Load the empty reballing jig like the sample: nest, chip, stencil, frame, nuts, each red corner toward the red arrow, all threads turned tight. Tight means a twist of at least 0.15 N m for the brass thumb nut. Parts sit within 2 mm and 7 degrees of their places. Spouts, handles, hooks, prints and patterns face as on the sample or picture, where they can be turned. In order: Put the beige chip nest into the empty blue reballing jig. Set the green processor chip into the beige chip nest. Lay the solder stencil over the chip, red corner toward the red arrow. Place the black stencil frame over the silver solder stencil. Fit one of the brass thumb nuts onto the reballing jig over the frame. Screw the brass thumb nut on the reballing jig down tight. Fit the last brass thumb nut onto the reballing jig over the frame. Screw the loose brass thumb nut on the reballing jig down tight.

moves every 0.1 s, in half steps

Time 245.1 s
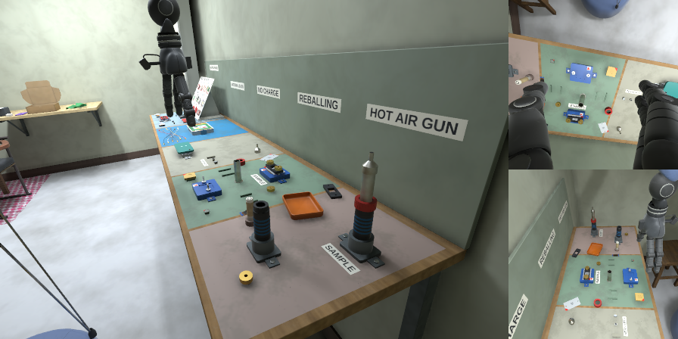C523 R443532439500600500450500587152t500408677i515590678m485590678e460408340

R498498500
B504500500
B513500500
R500498504 B521500500
B524500500
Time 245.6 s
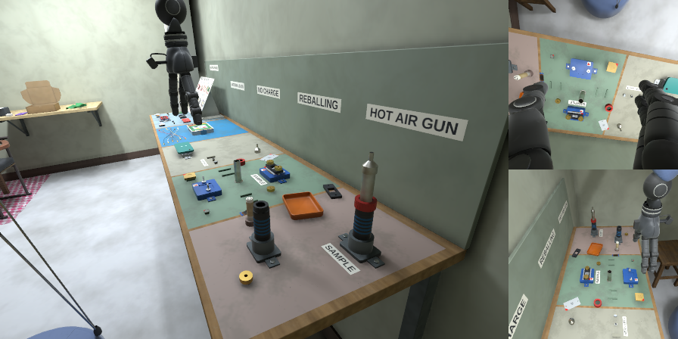C523 R449532442500600500450500587152t500408677i515590678m485590678e464408342

B520500500
hold
hold
hold
hold
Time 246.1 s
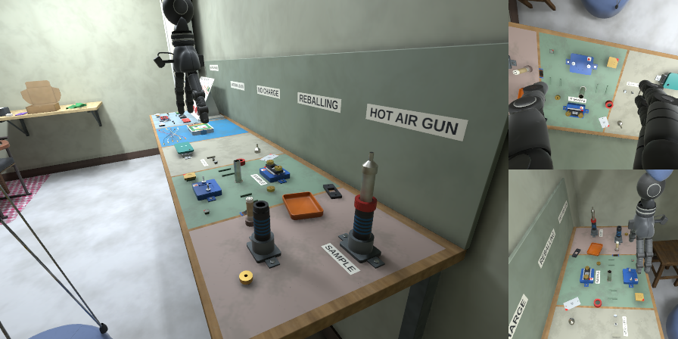C523 R451531443501600500450500587152t500408677i515590678m485590678e469407344

hold
R504504504
hold
hold
hold
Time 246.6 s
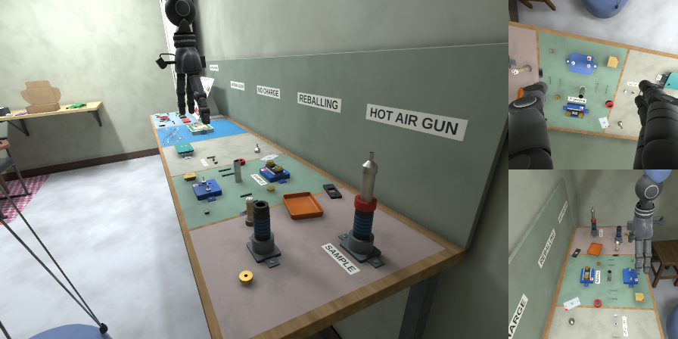C523 R452532444500600500450500587152t500408677i515590678m485590678e469408345

hold
hold
hold
hold
hold
hold
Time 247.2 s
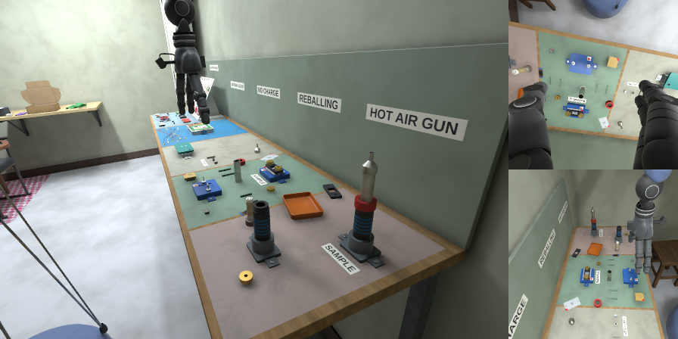C523 R452532444500600500450500587152t500408677i515590678m485590678e469408344

hold
hold
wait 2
R494508503t500505500i500495500m500495500
R487520509500498500500t500512500i500488500m500488500
R482536514500488500500t500511500i500489500m500489500
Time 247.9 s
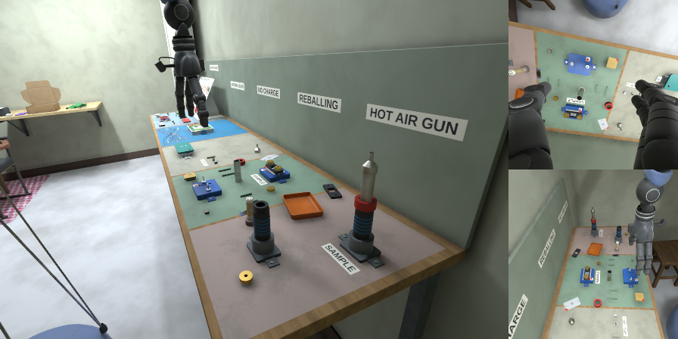C523 R450535445500600500449500586141t500417677i515581679m485581679e469409346

R478544516500478500500t500510499i500490499m500490499
R478546516502466500500t500507499i500490499m500490499
R480540514502458500500t500506500i500489500m500489500e501516524
R480538512500452500500t500506500i500488500m500488500
R480534512500452498500t500507500i500488500m500488500
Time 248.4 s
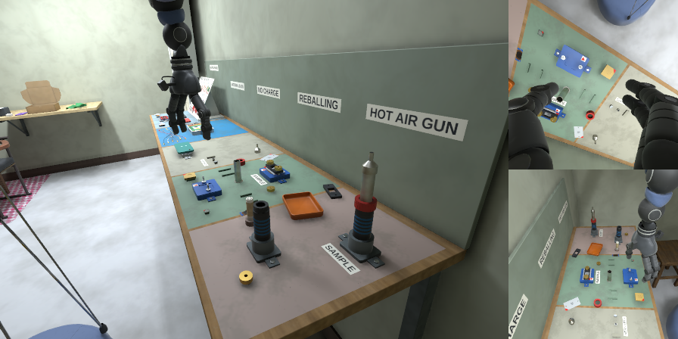C523 R446547449500600500422500562113t500429677i515564678m485564678e470414354

R480534512502454498500t500508500i500488500m500488500
R482534514502452500500t500508500i500488500m500488500
R482534512500452500500t500508500i500488500m500488500e499514528
R482536512500454500500t500509500i500488494m500488494e499514528
R480534514500454500500t500509500i500488489m500488489e499514528
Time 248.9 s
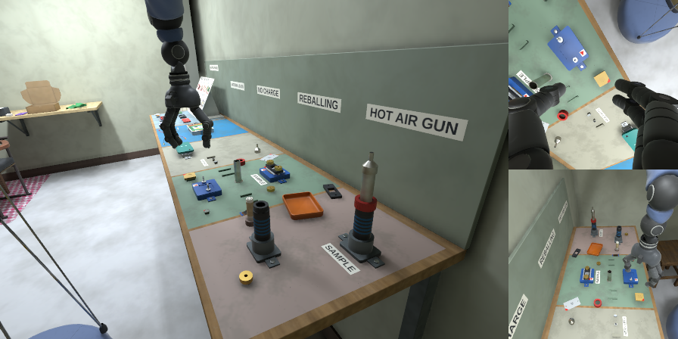C523 R442558452500600500402500522080t500441677i515544675m485544675e469418362

R482534512500454500500t500510500i500487484m500487484e499516526
R482534512502452498500t500510499i500496493m500496493e497516528
R482536512502452498500t500512492i500497493m500497493e497516528
R480538512500454500500t500512486i500498496m500498496
R480542512500456500500t500511485i500500499m500500499
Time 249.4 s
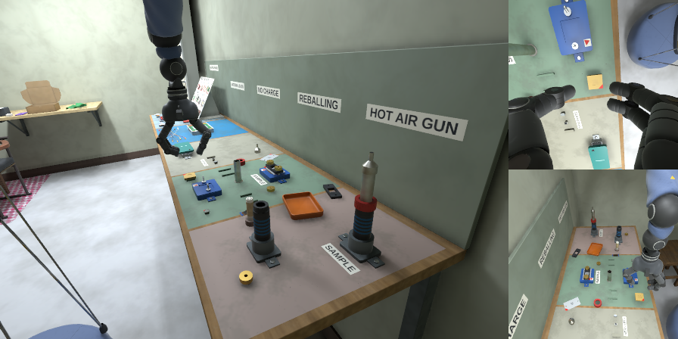C523 R437568455500600500403500478051t500460666i515534660m485534660e468421370

R484546512502466500500t500509496i500496498m500496498
R489546509502476500500t500497503i500500499m500500499
R492538503500488500500t500499499i500500499m500500499
R494524501500496498500t500502497i500498500m500498500
R496510502t500508496i500494498m500494498e499506506
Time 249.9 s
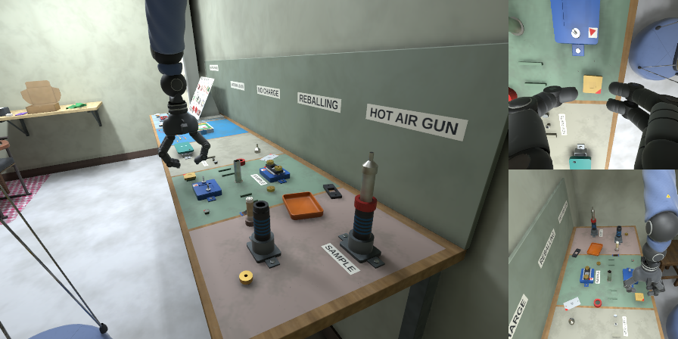C523 R436578457500600500407500463045t500465661i515532660m485532660e468428376

Rt500501496i500501500m500501500
Rt500498498
hold
Rt500499500
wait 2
R496496502
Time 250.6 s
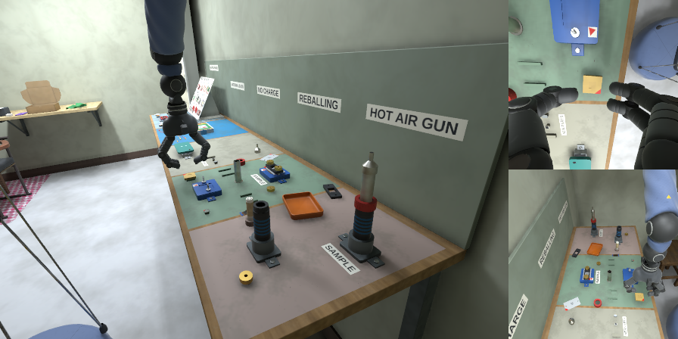C523 R435579457500600500407500463046t500465659i515534660m485534660e468428376

hold
hold
hold
R500514502500502500500
R500532504
R500542504500502500500
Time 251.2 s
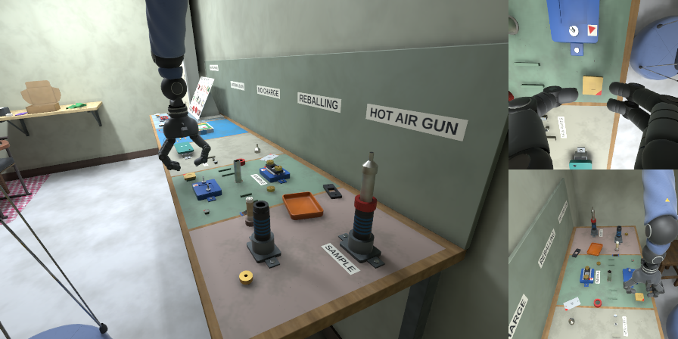C523 R435582457500600500407500464046t500465659i515534660m485534660e468431377

R498538504500502500500
R496528502
R496518502e507534495
R498506502
hold
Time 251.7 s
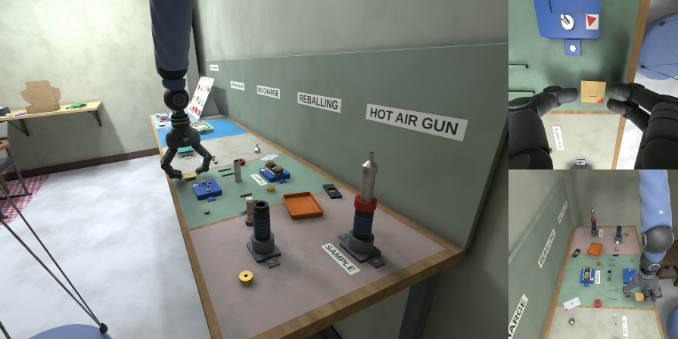C523 R435589458500600500406500465046t500465659i515534660m485534660e469438378

hold
R498498500
Rt500503500i500496501m500496501
Rt500504500
Ri500495500m500495500
Rt500505500i500495500m500495500
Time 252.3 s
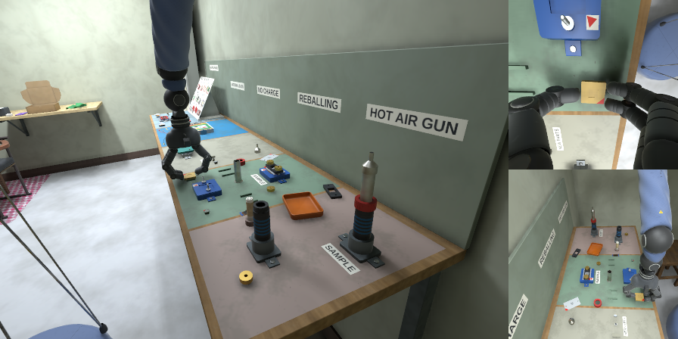C523 R436589457500600500406500465038t500469659i515529660m485529660e469438378

Rt500505500i500495500m500495500
Ri500495500m500495500
Rt500500499i500495500m500495500
Ri500499499m500499499
Rt500503498i500499499m500498499
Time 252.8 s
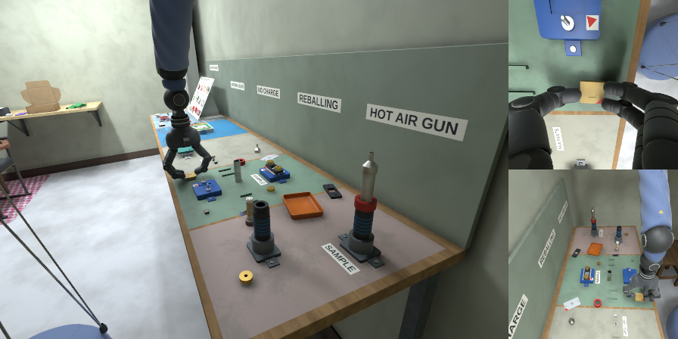C523 R436589457500600500406500465032t500470659i515525660m485525660e469438377

Rt500504498i500499499
Rt500506498i500496499m500496499
hold
Rt500507497i500495498m500495498
R498496500
R498482500i500494498m500494498
R496464496
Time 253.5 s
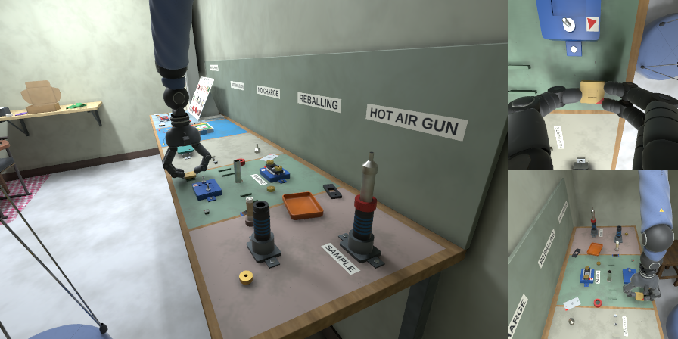C523 R436587457500600500406500465032t500471659i515525660m485525660e469437377

R497452475
R500448450500498500500
R507454426500496500500e513460427
R518464414e517476409
R543476423500498500500e523512390
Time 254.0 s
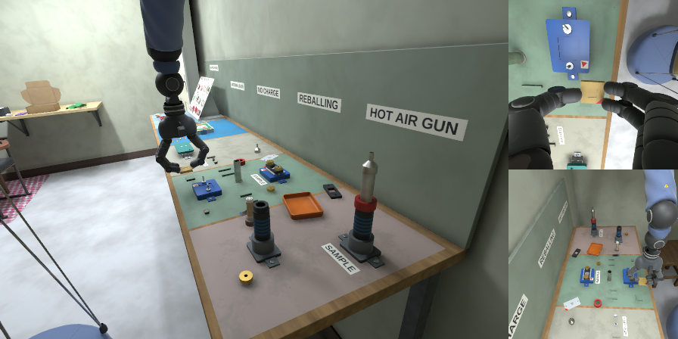C523 R439576440500600501407501463032t500471659i515525660m485525661e472428361

R568490439498496500500e520522402
R574510456
R566524474498498500500
R538532488
R515532496e508542487
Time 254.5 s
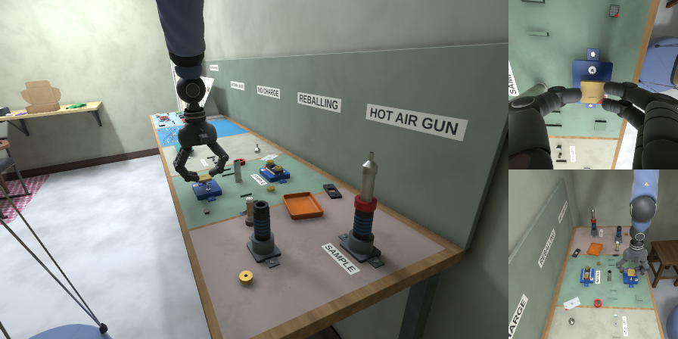C523 R454581432500600500408500461032t500471659i515525660m485525661e475434345

R500520500e505534495
Re503518494
hold
hold
hold
hold
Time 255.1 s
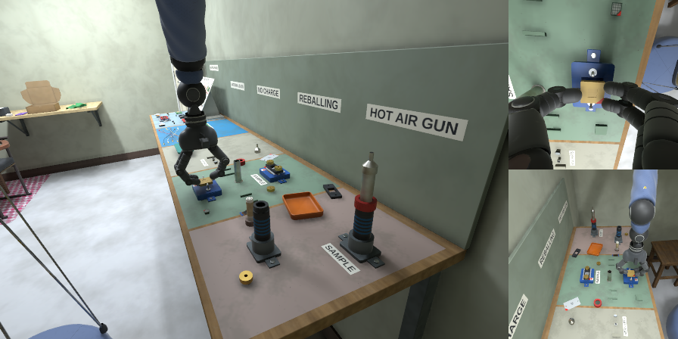C523 R455583431500600500408500461032t500471659i515525660m485525661e476438344

R498508500501500506500
R498518500505500511500
R498516500503498508500
R498508500
R500502502
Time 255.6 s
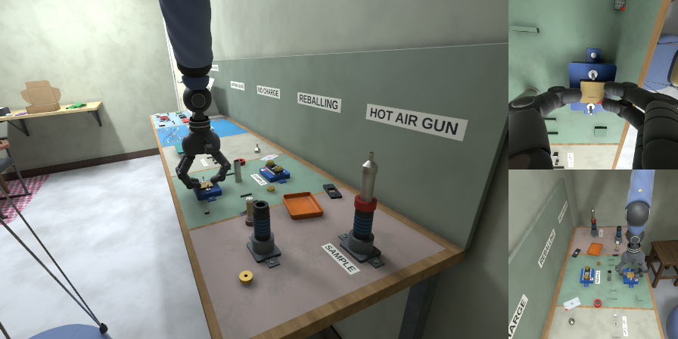C523 R454586431495600502408496460032t500471659i515525660m485525660e476441341

R502500500
R504500498
hold
R500498498500502496500
R500498500499500494500
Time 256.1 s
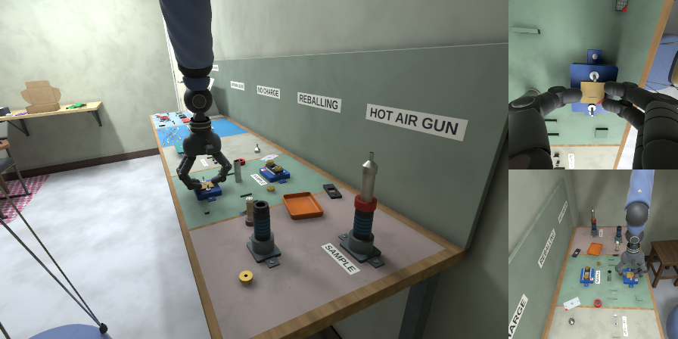C523 R455587431495600502408496461032t500471659i515525661m485525661e476442341

R498500500497500494500
R496500502497500494500
hold
R496500502
R496500502500500498500
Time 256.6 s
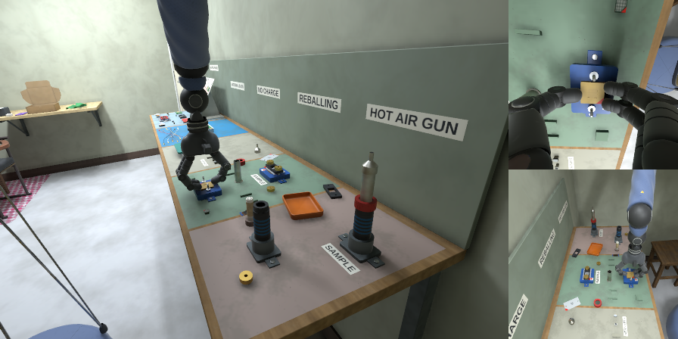C523 R455587431499600500408499460032t500471659i515525660m485525660e476441344

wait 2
Rt500505498i500496498m500496498
Rt500502499i500499499m500498499
Rt500499500i500501500m500501500
Rt500498500i500502500m500502500
Rt500496500i500504500m500504500
Rt500495500i500505500m500505500
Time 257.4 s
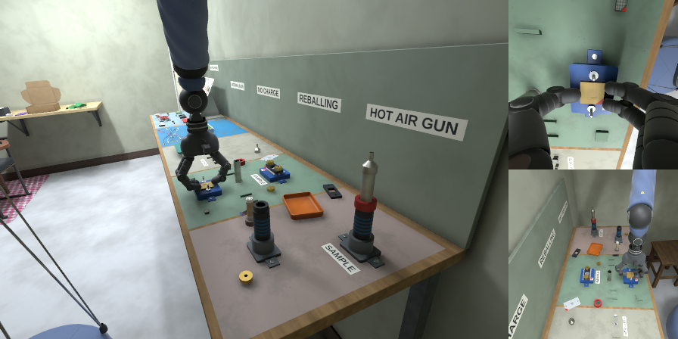C523 R455587431500600500408500460036t500469659i515527660m485527660e476441344

Ri500506500m500506500
hold
hold
hold
R498482500t500502500i500496500m500495500
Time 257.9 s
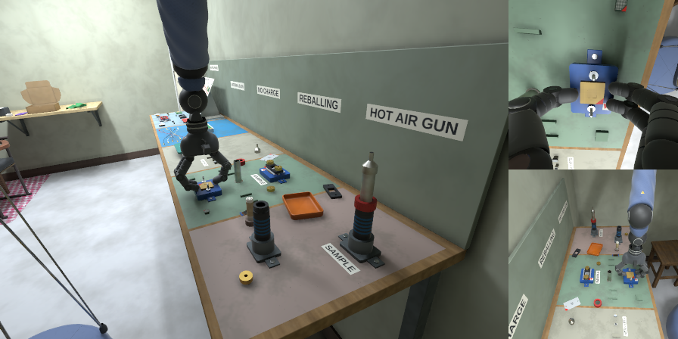C523 R455587431500600500408500460045t500465659i515533660m485533660e476441344

R498466498t500510500i500488500m500488500
R500454486t500510500i500488500e499468476
R504454468t500510500i500495500m500495500
R511466441t500502500i500497500m500497500
R514484419t500501500i500498500e501512403
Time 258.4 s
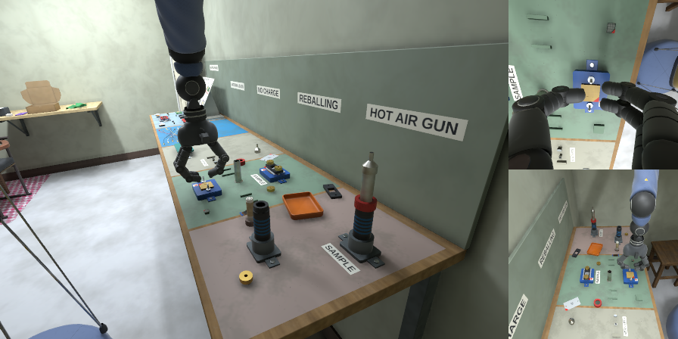C523 R456578424500600500408500460023t500476659i515522660m485522660e476434335

R517492407t500501500e499528387
R517496405t500500499m500499499e493522390
R514504415t500502499i500497499m500497499e491514408
R510512429t500501500i500499500m500499500e490514428
R505522456t500503499i500498499m500498499e495516457
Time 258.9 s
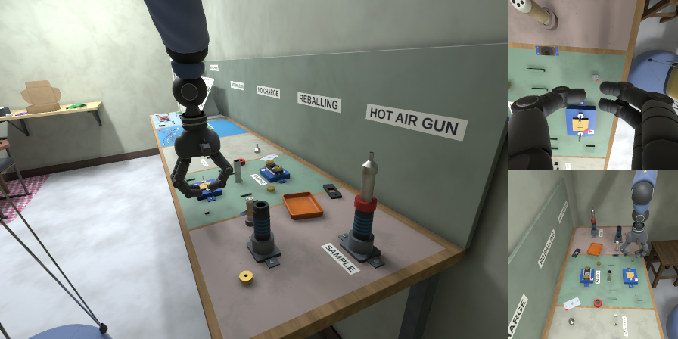C523 R461578401500600501408500460019t500477658i515519660m485519660e474438309

R500530480t500501500i500501500m500501500e499520488
R500516498e502510502
Rt500500501m500501501e500510496
hold
hold
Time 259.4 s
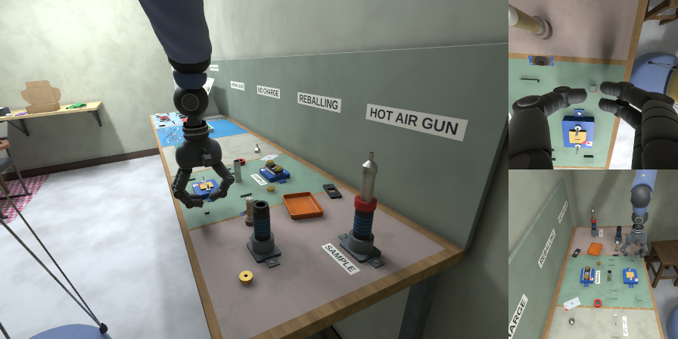C523 R461583398500600500408500460019t500479659i515520660m485520660e474441307

R498496500
hold
R498506502500496500500
R496522502500492500500e501540490
R496534500500492498500e501554490
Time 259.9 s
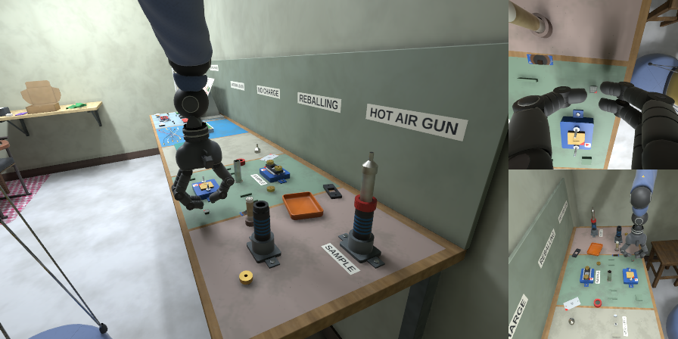C523 R461584398500600500409500458019t500479659i515520660m485520660e474444306

R498538498
R498530500500498500500
R496522502
R496510502
hold
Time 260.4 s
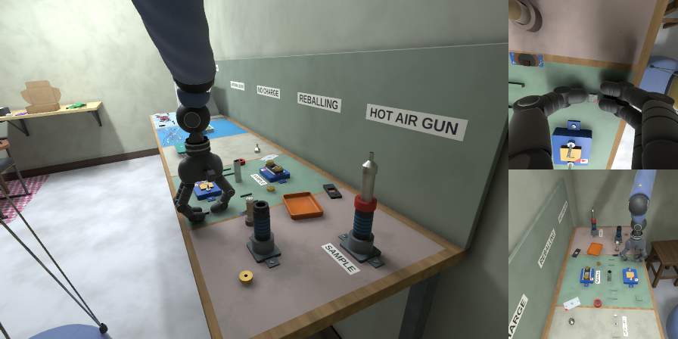C523 R461593398500600500410500455018t500479658i515520660m485520660e474451307

hold
R496496500500504500500
R496492502500506500500
R496490502500506500500t500499500
R498488502500506500500
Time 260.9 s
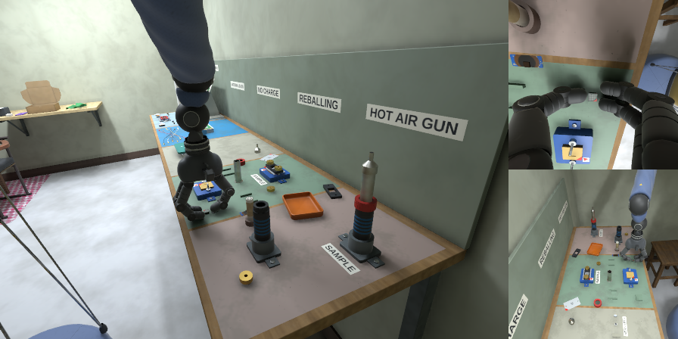C523 R461592398500600500409500458019t500479659i515520660m485520660e474451307

hold
hold
hold
R496496500t500501500
R496494500
hold
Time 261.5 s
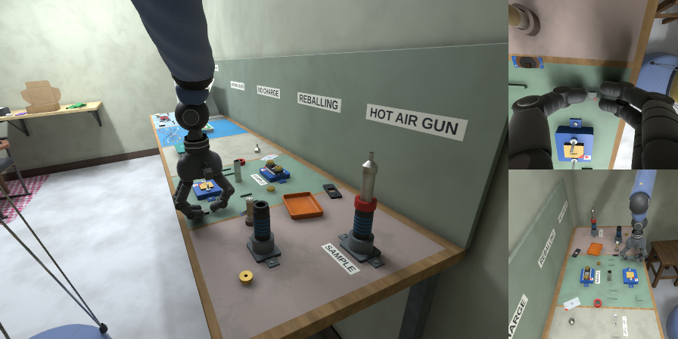C523 R461591398500600500408500460019t500478659i515520660m485520660e474450306

hold
R498498502
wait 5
Rt500505500i500496500m500495500
hold
Ri500496500m500495500
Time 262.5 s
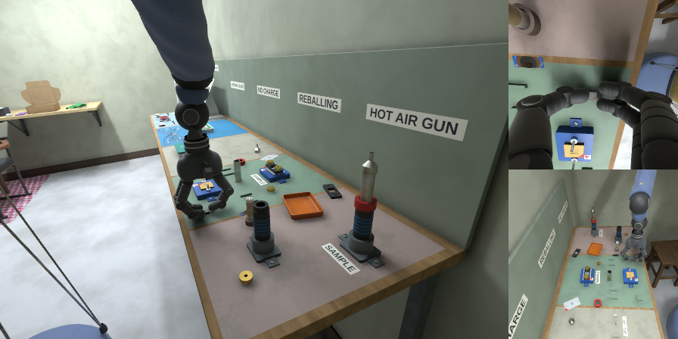C523 R461591398500600500408500460011t500483658i515517660m485516660e474450306

Rt500499499i500500501m500499499
Rt500500499i500499500m500499499
Rt500499500m500499500
Rm500499500
Rt500501500
Rt500502500i500498500m500499500
Rt500501500i500499500
hold
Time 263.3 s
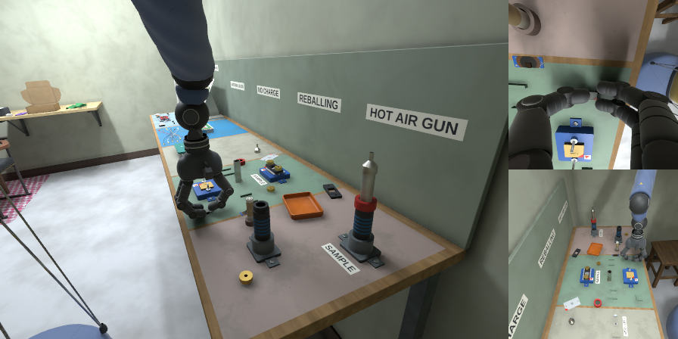C523 R461591398500600500408500460008t500483658i515514660m485514660e474450306

hold
Rt500501500
hold
hold
R498490500m500498500
R498482500i500499500
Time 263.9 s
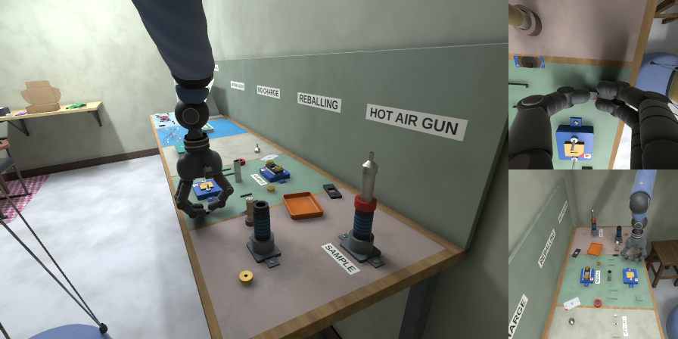C523 R461590398500600500408500460008t500484658i515514660m485514660e474450306

R498478502m500498499
R498480502
R498488502
hold
hold
